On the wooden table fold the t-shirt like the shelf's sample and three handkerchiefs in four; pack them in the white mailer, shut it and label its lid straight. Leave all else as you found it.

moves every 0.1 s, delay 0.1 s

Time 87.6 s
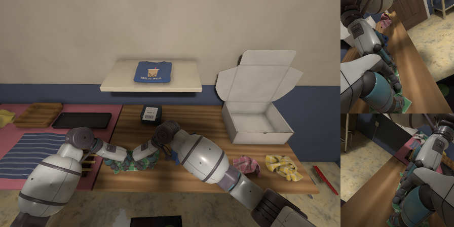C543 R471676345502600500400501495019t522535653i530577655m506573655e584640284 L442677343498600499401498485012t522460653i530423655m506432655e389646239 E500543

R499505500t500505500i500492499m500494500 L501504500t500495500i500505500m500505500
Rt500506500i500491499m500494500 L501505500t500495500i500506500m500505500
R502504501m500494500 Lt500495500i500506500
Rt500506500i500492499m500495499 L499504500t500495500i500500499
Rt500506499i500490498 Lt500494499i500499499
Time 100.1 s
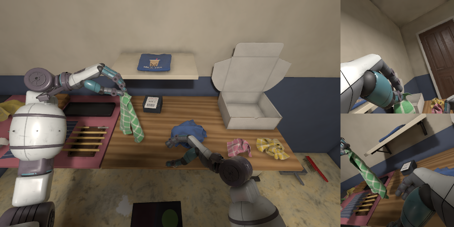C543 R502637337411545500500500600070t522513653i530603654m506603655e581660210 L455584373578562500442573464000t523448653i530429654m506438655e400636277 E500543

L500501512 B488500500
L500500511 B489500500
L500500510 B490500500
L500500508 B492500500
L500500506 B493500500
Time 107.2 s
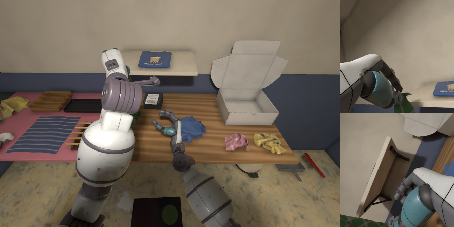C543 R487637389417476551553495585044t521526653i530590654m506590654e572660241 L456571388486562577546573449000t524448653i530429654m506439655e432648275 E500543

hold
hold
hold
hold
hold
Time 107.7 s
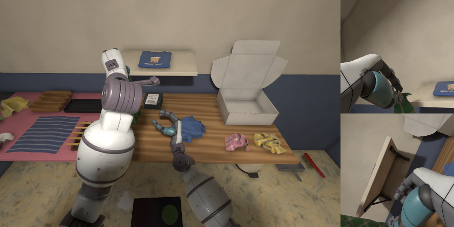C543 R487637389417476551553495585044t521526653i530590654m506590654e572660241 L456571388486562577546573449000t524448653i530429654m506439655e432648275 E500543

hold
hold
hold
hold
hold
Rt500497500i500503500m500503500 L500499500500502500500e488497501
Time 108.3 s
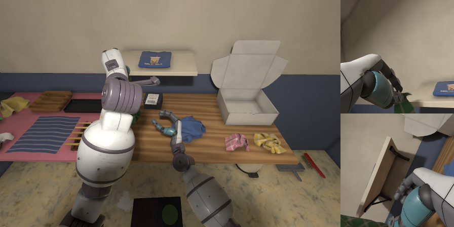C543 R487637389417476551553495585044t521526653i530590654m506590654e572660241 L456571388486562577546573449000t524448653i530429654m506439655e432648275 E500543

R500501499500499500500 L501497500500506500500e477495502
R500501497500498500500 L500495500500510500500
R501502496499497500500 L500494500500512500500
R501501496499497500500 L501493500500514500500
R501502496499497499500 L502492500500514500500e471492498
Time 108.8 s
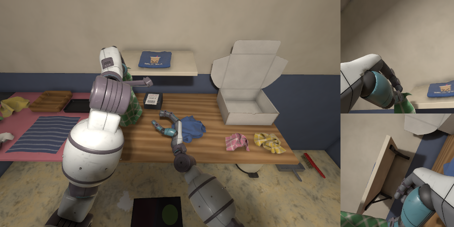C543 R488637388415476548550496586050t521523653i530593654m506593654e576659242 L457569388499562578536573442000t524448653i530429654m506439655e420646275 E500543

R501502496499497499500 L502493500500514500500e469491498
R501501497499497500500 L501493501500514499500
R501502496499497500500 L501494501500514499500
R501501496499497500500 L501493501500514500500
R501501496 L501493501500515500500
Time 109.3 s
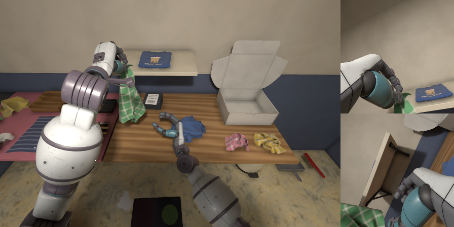C543 R488638386413478544546497589050t521523653i530593654m506593654e581658243 L459566388518563576521573435000t524448653i530429654m506439655e406641274 E500543

R501502497499498500500 L501493501500515499500
R500502496499497500500 L501493501500514499500
R501501497499497499500 L502494501500514500500
R501501497499497499500 L502494501500514500500
R501502496499497500500 L501493501500514499500
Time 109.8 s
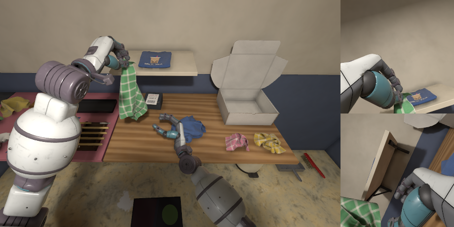C543 R488639384411479540541498591050t521523653i530593654m506593654e586656243 L460562388536563569504573432000t523448653i530429654m506439655e390633273 E500543

R501501496500497500500 L501493501500514499500
R501501496500497500500 L502494502500515500500
R501502496499497500500 L502494502500515500500
R500502496499497500500 L502493502500514500500
R500501497 L501494502500511499500
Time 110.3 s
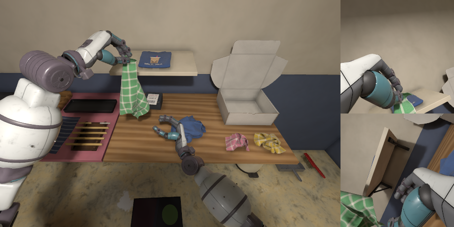C543 R489640382409479536537500593050t521523653i530593654m506593654e593653246 L462559388552563557486573433000t523448653i530429654m506439655e376622274 E500543

R501500498500498499500 L501496502500508499500
hold
L500499500500502500500
hold
hold
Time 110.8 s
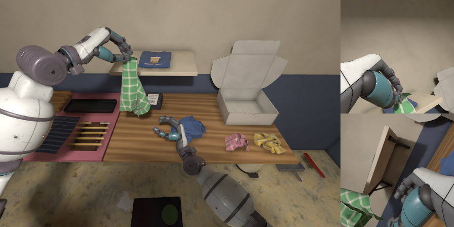C543 R489640381408480534535499594050t521523653i530593654m506593654e595652247 L462558389557563553482573434000t523448653i530429654m506439655e373618274 E500543

L500500500
hold
hold
hold
hold
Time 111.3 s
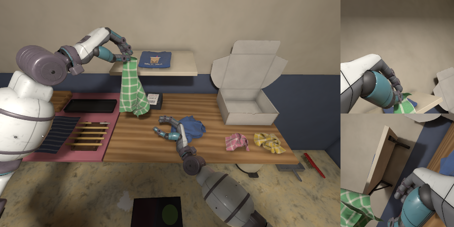C543 R489640381408480534535499594050t521523653i530593654m506593654e595652247 L462558389557563553482573434000t523448653i530429654m506439655e373618274 E500543

hold
hold
hold
hold
hold
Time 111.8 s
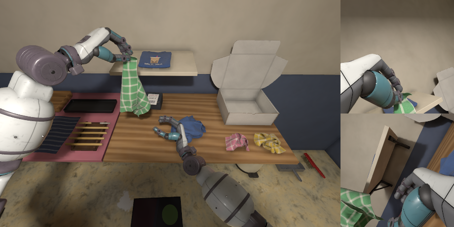C543 R489640381408480534535499594050t521523653i530593654m506593654e595652247 L462558389557563553482573434000t523448653i530429654m506439655e373618274 E500543

hold
hold
hold
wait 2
R494498501500502501500t500504500i500498500m500497500
R487496501500503501500t500506500i500496500m500495500
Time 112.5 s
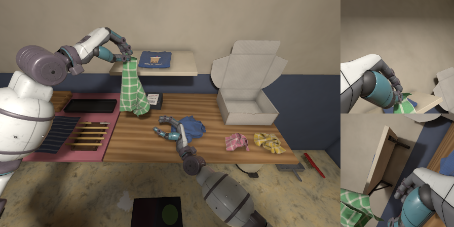C543 R489640381408480535535499594050t521523653i530593654m506593654e593653246 L462558389557563553482573434000t523448653i530429654m506439655e373618274 E500543

R479493501500505501500i500496500
R476490503500507501500t500504500i500496500m500495500
R473491503500508501500t500499500i501500500m500499500
R474491504500509501500t500503500i500498500m500499500
R475492506500507501500t500499500i500499500m500499500
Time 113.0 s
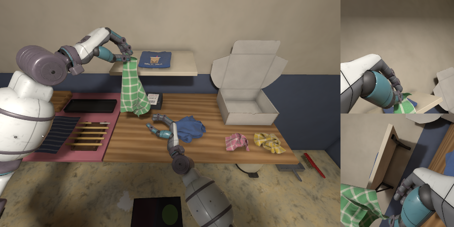C543 R478636383413478544545500589039t521529653i530589654m506587654e557662233 L462558389557563553482573434000t523448653i530429654m506439655e373618274 E500543

R475492507499505501500t500501500i500499500m500499500
R476492510500503500500t500506499i500496500m500497500
R477494512500502500500t500499500i500501500m499500500
R482496511t500504500i500498500m500498500
R486496508t500498500i500501500m500501500
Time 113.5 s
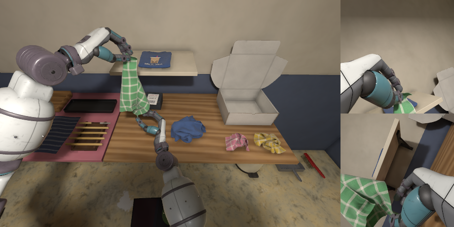C543 R465632388416478549551501586034t521531653i530587654m505586654e536661234 L462558389557563553482573434000t523448653i530429654m506439655e373618274 E500543

R493498504t500499500i500499500
hold
hold
hold
hold
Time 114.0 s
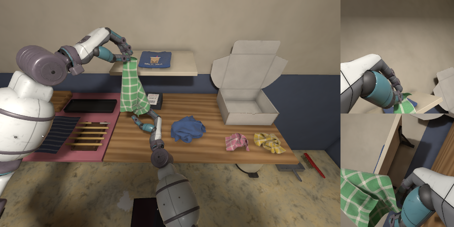C543 R463632389416478550551500586035t521530653i530586654m506586654e533660234 L462558389557563553482573434000t523448653i530429654m506439655e373618274 E500543

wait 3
Rt500502500i500498500m500497500
Rt500504500i500496500m500495500
Rm500495500
Rt500504500i500496500m500495500
Rt500503500i500496500m500495500
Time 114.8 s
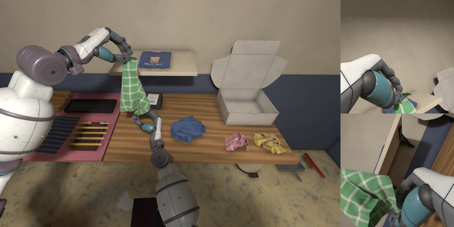C543 R463632389416478550551501586028t521534653i530582654m506581654e533660234 L462558389557563553482573434000t523448653i530429654m506439655e373618274 E500543

Rt500503500i500496500m500495500
Rt500503500i500496500m500495500
Rt500503500i500496500m500495500
Rt500503500i500496500m500495500
Rt500503500i500496500m500495500
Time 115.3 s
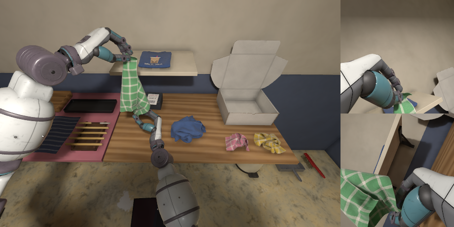C543 R463632389416478550551501586017t522538653i530577654m506574655e533660234 L462558389557563553482573434000t523448653i530429654m506439655e373618274 E500543

Rt500504500i500496500m500495500
Ri500496500m500495500
Rt500504500i500495500m500495500
Rt500504500i500495500m500495500
Ri500495500m500495500
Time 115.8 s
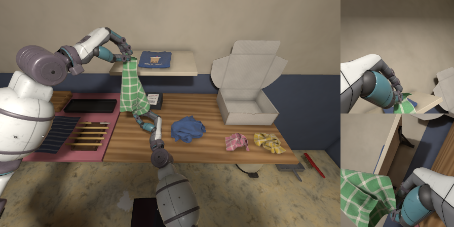C543 R463632389416478550551501586005t522543653i530570655m506566655e533660234 L462558389557563553482573434000t523448653i530429654m506439655e373618274 E500543

Rt499504500i500495500m500495500
Rt499504500i500495500
Ri500495500
Rt500505500i500495499
Rt500506500
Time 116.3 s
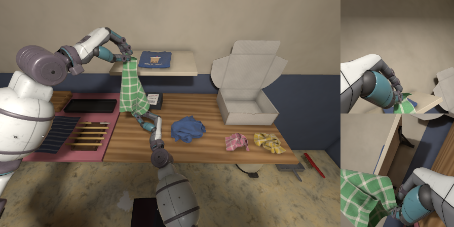C543 R463632389416478550551501586000t521546654i530565655m506561655e533660234 L462558389557563553482573434000t523448653i530429654m506439655e373618274 E500543

Rt500505500
Rt501507498i500493498m500497499
Rt502513495i499489496m501495497
Rt502517494i499486495m501494497
hold
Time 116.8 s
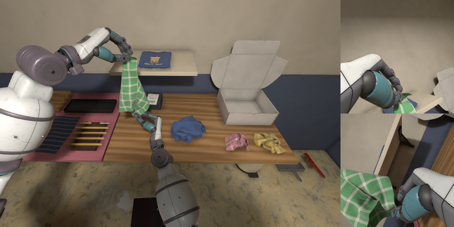C543 R463632389416478550551501586000t520547654i530563655m506561655e533660234 L462558389557563553482573434000t523448653i530429654m506439655e373618274 E500543

hold
hold
Rm500495497
hold
hold
Rt503518494
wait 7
R503497500499499497500e492499496 L497502500499502500500
R506496500499497493500e484498493 L494505500498504501500
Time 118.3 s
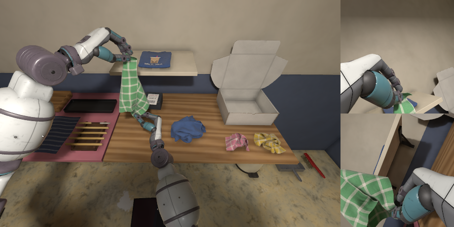C543 R463631389415479549550500586000t520547654i531562655m506561655e532660234 L462558389557563552481572434000t523448653i530429654m506439655e372618274 E500543

R511494500498496489500e481497492 L489508500497507501500
R514494500497495486500e487498496 L486510500495509502500
R516493500497495484500e498499502 L485510500495510502500
R516494500497495484500e511501508 L486510500495510502500
R516493500497495485500e522503513 L487511500495509501500
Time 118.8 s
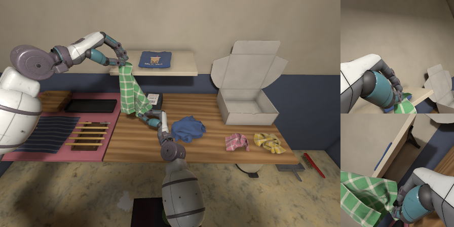C543 R470629389409503542542493590000t520547654i531562655m506561655e529660233 L456563388562568539469567432000t523448653i530429654m506439655e363610271 E500543

R515493501496494485500e531504518 L486511501494509502500
R515493500496494484500e538503522 L486512501494510502500
R515492500497494484500e544501525 L486511501495510502500
R515493500497494484500e549498528 L486512500495509502500
R514492500497494484500e552494532 L486511500495509502500
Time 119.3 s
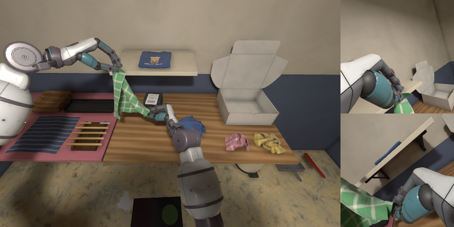C543 R477627388411531532530489595000t520547654i531562655m506561655e548660244 L449570387565573522456560433000t523448653i530429654m506439655e361606272 E500543

R514492500497495484500e554490534 L486511500495510502500
R513493500496494484500e555486536 L487513500495510502500
R513493501496494484500e553483538 L488514500494510502500
R512491501497494485500e543481536 L488514501495509502500
R512492499498494485500 L489516500497508503500
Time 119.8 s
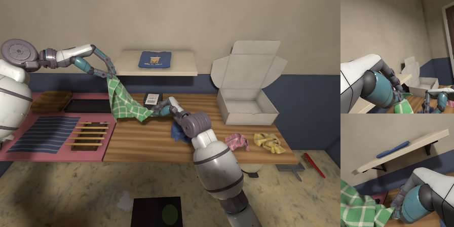C543 R485624388421557522518487598000t520548654i531562655m505561655e574653262 L442576387565576504443552437000t523448653i530429654m506439655e363605276 E500543

R511490499500493484500 L489517499500508505500
R510490498500493484500 L489517498503507506500
R509490499501494484500 L490519499504506506500
R508491498501494484500 L491521499503506506500
R508490499501494484500 L492521499503507506500
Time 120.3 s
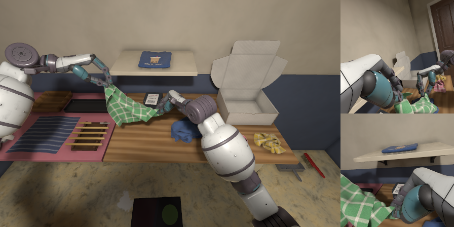C543 R491620387438577515503483599000t520548654i531562655m505561655e585644276 L436587386558581499431549447000t523448653i530429654m506439655e363605277 E500543

R508490499501493484500 L492521498504507506500
R508490498501493484500 L492522498504506506500
R507490498500494484500 L492522498504506506500
R507490498500494484500 L491522499504507506500
R507490498501494485500 L491522499503507506500
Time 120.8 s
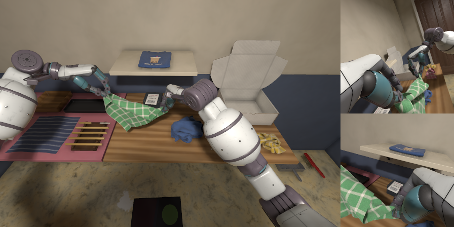C543 R495616386461592511487483598000t520548654i531562655m505561655e592634288 L432598385549587499420545459000t523448653i530429654m506439655e364606277 E500543

R507491498501494485500 L492522498503506506500
R507491498501494484500 L493522498504506506500e497498499
R507491498501494484500 L493521498504506506500
R506492498500495487500 L493517499503505505500
R505494499500496491500 L495512499502504503500
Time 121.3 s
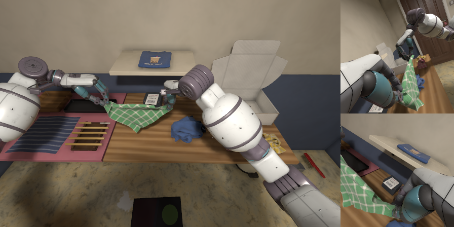C543 R500612384486598510473486595000t520548654i531562655m505561655e595623298 L427609384541591500413539471000t523448653i530429654m506439655e364605276 E500543

R503497500500498495500 L497507499501502502500
R501500500
hold
hold
hold
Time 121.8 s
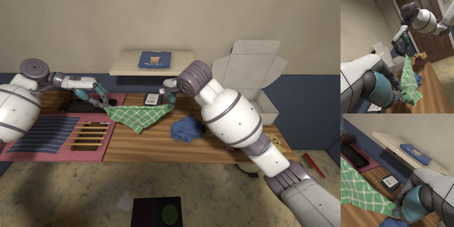C543 R501611384490599510471487595000t520548654i531562655m505561655e595622300 L427611384539592500411538473000t523448653i530429654m506439655e363606276 E500543

hold
hold
hold
hold
hold
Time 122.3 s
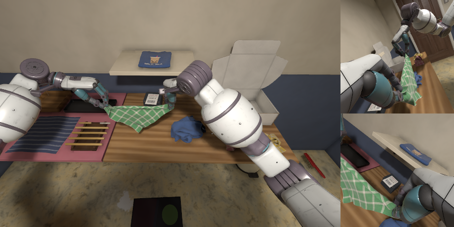C543 R501611384490599510471488595000t520548654i531562655m505561655e595622300 L427611384539592500411538473000t523448653i530429654m506439655e363606276 E500543

hold
hold
hold
R500500499 L500501500
R499504495 L498505496
R496509490 L496509490
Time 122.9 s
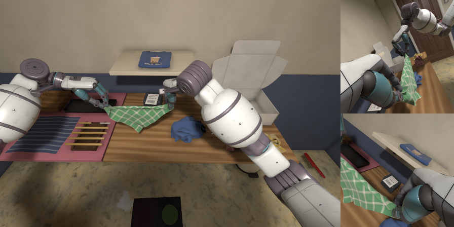C543 R500612383490599510471487595000t520548654i531562655m505561655e595622299 L426612383539592500411538473000t523448653i530429654m506439655e363606275 E500543

R494516483 L494515483
R491519478 L493519479
R491521476e504512485 L492521476
R491521477 L491521477
R492522477 L492522477
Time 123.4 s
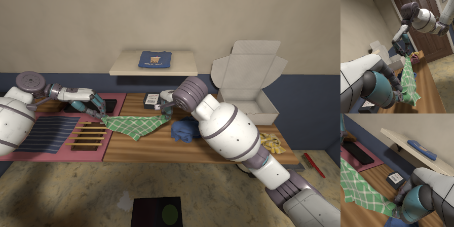C543 R497621373490599510471487595000t520548654i531562655m505561655e596628293 L423621373539592501412538473000t523448653i530429654m506439655e359609263 E500543

R491523476 L492523477
R491522477 L493522477
R492522477 L493522477
R495523476503500500500 L495523477
R498524476506500500500 L497523478
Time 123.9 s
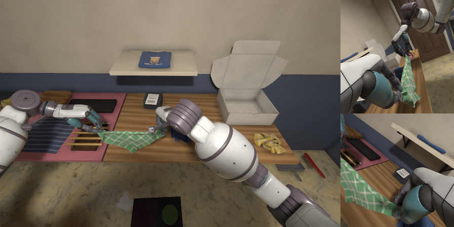C543 R492633361490599512471486595000t520548654i531562655m505561655e597636282 L419633361539592501412538472000t523448653i530429654m506439655e355612249 E500543

R500525478507500500500 L500524480e495502479
R501524482507501500500 L500524484
R500524494507501500500 L500523496
R499523507506500500500e506503487 L499522508
R500522519505500500500 L499521519
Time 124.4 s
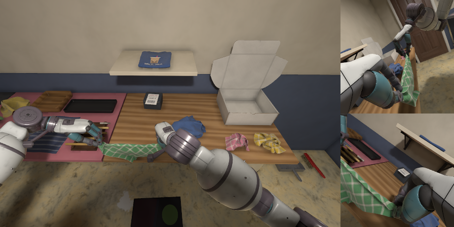C543 R492645356490597524472474593000t520548654i531562655m505561655e601641270 L419645356540592501412538473000t523448653i530429654m506439655e355615244 E500543

R501521525505500500500 L500520525
R500521526505501500500 L500521527
R500520526505501500500 L500519527
R500521525505500500500 L499520525
R501522524505500500500e498502499 L499521524
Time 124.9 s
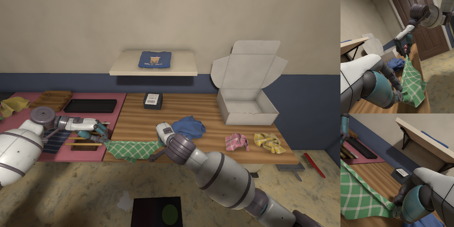C543 R492656369491594532473467590000t520548654i531562655m505561654e600643269 L419656369540592500412538473000t523448653i530429654m506439655e364620256 E500543

R500524523506500500500e497503498 L500523524
R500525523506501500500e495504497 L500524523
R500525522506501501500 L500525522
R500524521506501501500 L499524521
R501520518505500500500 L499520517
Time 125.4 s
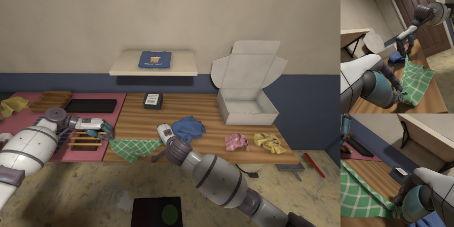C543 R492669381491591541474458587000t520548654i531562655m505561654e597645267 L419669381540592500412538473000t523448653i530429654m506439655e373623268 E500543

R501514514504500500500 L499514512
R501506508 L500506507
R500503502
hold
hold
